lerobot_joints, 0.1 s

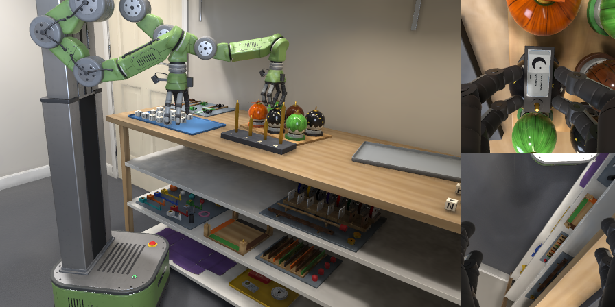R joints -6 -57 90 84 108 162 24, 350 -169 160, 0 0 -100, 0 100 0, 126, tips 18 -74 147, 18 74 147, -18 74 147, -18 -74 147. L joints 6 50 15 36 135 127 -3, 680 260 139, 0 0 -100, 68 74 0, 32, tips 18 24 147, 18 -24 147, -18 -24 147, -18 24 147. Torso joints 750. Base. Camera 667 -1439 478, -9 94 -33, 99 11 4
{"right_j1.pos": -6.1, "right_j2.pos": -56.7, "right_j3.pos": 89.9, "right_j4.pos": 84.4, "right_j5.pos": 107.7, "right_j6.pos": 161.9, "right_j7.pos": 23.8, "right_grip.pos": 100, "right_thumb_x.pos": 18.4, "right_thumb_y.pos": -73.8, "right_thumb_z.pos": 146.7, "right_index_x.pos": 18.4, "right_index_y.pos": 73.7, "right_index_z.pos": 146.7, "right_middle_x.pos": -18.4, "right_middle_y.pos": 73.7, "right_middle_z.pos": 146.7, "right_ring_x.pos": -18.4, "right_ring_y.pos": -73.6, "right_ring_z.pos": 146.7, "left_j1.pos": 6.0, "left_j2.pos": 49.6, "left_j3.pos": 15.3, "left_j4.pos": 36.4, "left_j5.pos": 135.3, "left_j6.pos": 126.6, "left_j7.pos": -3.5, "left_grip.pos": 25, "left_thumb_x.pos": 18.5, "left_thumb_y.pos": 24.0, "left_thumb_z.pos": 146.8, "left_index_x.pos": 18.4, "left_index_y.pos": -24.1, "left_index_z.pos": 146.7, "left_middle_x.pos": -18.4, "left_middle_y.pos": -24.0, "left_middle_z.pos": 146.5, "left_ring_x.pos": -18.4, "left_ring_y.pos": 24.4, "left_ring_z.pos": 146.7, "t1.pos": 749.9, "forward.pos": 0.0, "left.pos": 0.0, "turn_left.pos": 0.0}

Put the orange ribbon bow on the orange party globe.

{"right_j1.pos": -6.1, "right_j2.pos": -56.8, "right_j3.pos": 89.9, "right_j4.pos": 84.5, "right_j5.pos": 107.7, "right_j6.pos": 161.9, "right_j7.pos": 23.8, "right_grip.pos": 100, "right_thumb_x.pos": 18.4, "right_thumb_y.pos": -73.8, "right_thumb_z.pos": 146.7, "right_index_x.pos": 18.4, "right_index_y.pos": 73.6, "right_index_z.pos": 146.7, "right_middle_x.pos": -18.4, "right_middle_y.pos": 73.6, "right_middle_z.pos": 146.7, "right_ring_x.pos": -18.4, "right_ring_y.pos": -73.6, "right_ring_z.pos": 146.7, "left_j1.pos": 6.7, "left_j2.pos": 45.6, "left_j3.pos": 20.6, "left_j4.pos": 38.3, "left_j5.pos": 131.7, "left_j6.pos": 132.1, "left_j7.pos": -7.7, "left_grip.pos": 35, "left_thumb_x.pos": 18.5, "left_thumb_y.pos": 32.0, "left_thumb_z.pos": 146.8, "left_index_x.pos": 18.4, "left_index_y.pos": -32.1, "left_index_z.pos": 146.7, "left_middle_x.pos": -18.4, "left_middle_y.pos": -32.0, "left_middle_z.pos": 146.5, "left_ring_x.pos": -18.4, "left_ring_y.pos": 32.4, "left_ring_z.pos": 146.7, "t1.pos": 749.9, "forward.pos": 0.0, "left.pos": 0.0, "turn_left.pos": 0.0}
